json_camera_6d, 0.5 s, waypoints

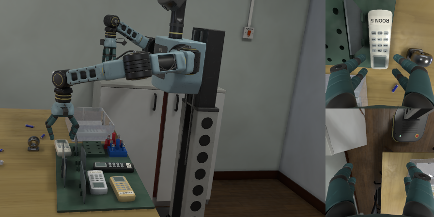R -295 -251 2061, -10 97 23, 30 25 -92, 112, tips 19 -66 131, 19 66 131, -19 66 131, -19 -66 131. L -390 102 1460, -10 97 23, -93 -1 -37, 58, tips 19 37 131, 19 -37 131, -19 -37 131, -19 37 131. Base. Camera 525, 10 -97 -23
{"right": {"position": [-0.295, -0.251, 2.061], "rotation": [0.950, 0.028, 0.311, 0.295, 0.246, -0.923], "gripper": 0.112, "thumb": [0.019, -0.066, 0.131], "index": [0.019, 0.066, 0.131], "middle": [-0.019, 0.066, 0.131], "ring": [-0.019, -0.066, 0.131]}, "left": {"position": [-0.390, 0.102, 1.460], "rotation": [0.352, 0.248, -0.902, -0.931, -0.009, -0.366], "gripper": 0.058, "thumb": [0.019, 0.037, 0.131], "index": [0.019, -0.037, 0.131], "middle": [-0.019, -0.037, 0.131], "ring": [-0.019, 0.037, 0.131]}, "base": [0.000, 0.000, 0.000]}

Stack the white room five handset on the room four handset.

{"right": {"position": [-0.295, -0.251, 2.061], "rotation": [0.950, 0.028, 0.311, 0.295, 0.246, -0.923], "gripper": 0.112, "thumb": [0.019, -0.066, 0.131], "index": [0.019, 0.066, 0.131], "middle": [-0.019, 0.066, 0.131], "ring": [-0.019, -0.066, 0.131]}, "left": {"position": [-0.393, 0.131, 1.467], "rotation": [0.353, 0.248, -0.902, -0.930, -0.010, -0.367], "gripper": 0.058, "thumb": [0.019, 0.037, 0.131], "index": [0.019, -0.037, 0.131], "middle": [-0.019, -0.038, 0.131], "ring": [-0.019, 0.037, 0.131]}, "base": [0.000, 0.000, 0.000]}
